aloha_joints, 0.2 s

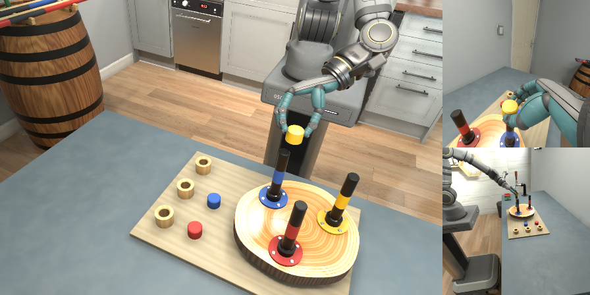R joints -13 12 14 118 106 -52 -10, 523 72 244, 65 11 -75, 18 -98 1, 25, tips 13 20 104, 20 59 105, 6 57 105. Torso joints 574. Base. Camera 1002 128 577, -71 -30 -64, -43 90 6
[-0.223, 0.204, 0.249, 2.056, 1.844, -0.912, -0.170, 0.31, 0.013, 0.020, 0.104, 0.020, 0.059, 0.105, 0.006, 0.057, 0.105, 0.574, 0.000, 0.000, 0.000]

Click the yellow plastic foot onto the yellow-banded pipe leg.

[-0.277, 0.189, 0.313, 2.005, 1.867, -0.881, -0.268, 0.13, 0.014, 0.029, 0.102, 0.020, 0.054, 0.104, 0.005, 0.053, 0.103, 0.574, 0.000, 0.000, 0.000]
